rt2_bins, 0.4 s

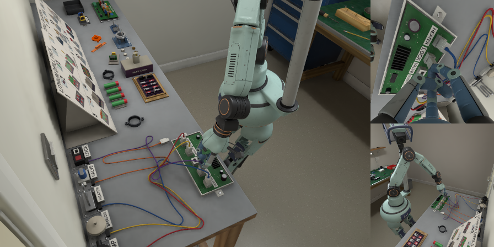R 354 323 68, 33 1 -94, 94 0 33, 11, tips 0 29 103, 5 2 147, -6 2 147. Base. Camera 696 819 901, -32 -61 -73, -90 43 3

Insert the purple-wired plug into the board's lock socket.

0 127 128 135 128 128 128 227 128 127 128 139 136 130 125 131 127 128 128 128
